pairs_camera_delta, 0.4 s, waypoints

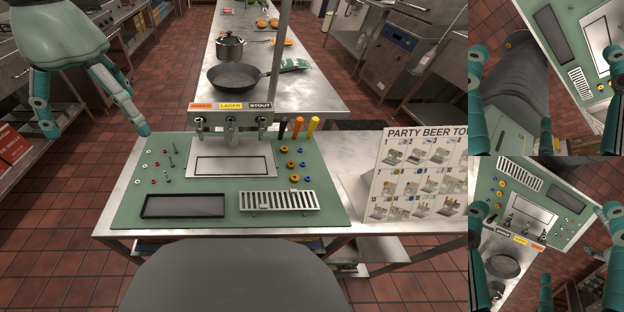R -4 -201 195, 0 67 74, -100 0 0, 142, tips 0 -82 147, 71 41 147, -71 41 147. L -210 -70 318, 3 68 73, 0 -73 68, 142, tips 0 82 147, 71 -41 147, -71 -41 147. Base. Head 0 48. Camera 1384, 0 -67 -74

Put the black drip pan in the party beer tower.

R: position x=-1 y=+0 z=+0 rotation rx=+0.1 ry=-0.1 rz=+0.0 | L: position x=-4 y=+0 z=+3 rotation rx=+0.9 ry=-1.4 rz=+1.3 | base forward=+0 left=+0 turn_left=-0.1
